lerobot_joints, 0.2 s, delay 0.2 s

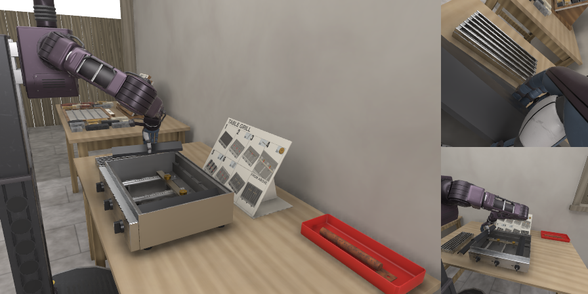R joints 57 58 -92 121 71 -39 -20, 348 -95 149, 0 0 -100, 16 99 0, 53, tips 12 8 105, 17 73 105, 3 73 105, -11 73 102, -23 68 92. Torso joints 810. Base. Camera 2 -1234 537, 49 82 -31, 86 -51 3
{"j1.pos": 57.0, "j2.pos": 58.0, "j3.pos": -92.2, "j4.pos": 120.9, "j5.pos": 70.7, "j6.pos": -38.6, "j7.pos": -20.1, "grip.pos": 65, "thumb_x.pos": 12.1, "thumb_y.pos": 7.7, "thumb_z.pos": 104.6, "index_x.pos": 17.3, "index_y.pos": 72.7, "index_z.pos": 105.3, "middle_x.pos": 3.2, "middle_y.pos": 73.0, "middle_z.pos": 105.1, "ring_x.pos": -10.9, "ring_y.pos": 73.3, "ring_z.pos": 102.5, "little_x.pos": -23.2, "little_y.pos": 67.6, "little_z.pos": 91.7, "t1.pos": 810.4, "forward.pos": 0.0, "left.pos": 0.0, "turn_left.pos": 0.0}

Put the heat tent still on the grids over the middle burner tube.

{"j1.pos": 57.0, "j2.pos": 71.7, "j3.pos": -91.3, "j4.pos": 113.8, "j5.pos": 100.4, "j6.pos": -40.4, "j7.pos": -60.3, "grip.pos": 47, "thumb_x.pos": 12.9, "thumb_y.pos": 31.9, "thumb_z.pos": 100.6, "index_x.pos": 16.8, "index_y.pos": 58.8, "index_z.pos": 104.3, "middle_x.pos": 3.5, "middle_y.pos": 64.2, "middle_z.pos": 104.0, "ring_x.pos": -10.6, "ring_y.pos": 70.6, "ring_z.pos": 102.4, "little_x.pos": -23.3, "little_y.pos": 68.3, "little_z.pos": 91.7, "t1.pos": 810.5, "forward.pos": 0.0, "left.pos": 0.0, "turn_left.pos": 0.0}
